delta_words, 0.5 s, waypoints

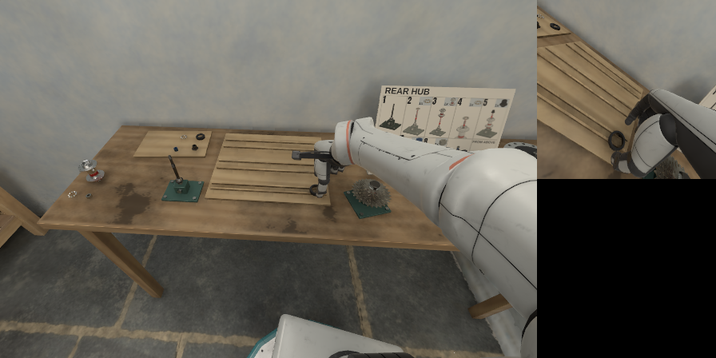R 159 539 501, -1 100 0, 7 1 100, 43, tips 21 22 176, 21 111 178, 9 62 105, -14 57 93, -31 55 84. Base. Camera 604, 0 72 69, 100 0 0

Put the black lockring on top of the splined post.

R down 4 tipaway 0 open 3t500498500i500502500m500500500r500500500l500500500 B500500500
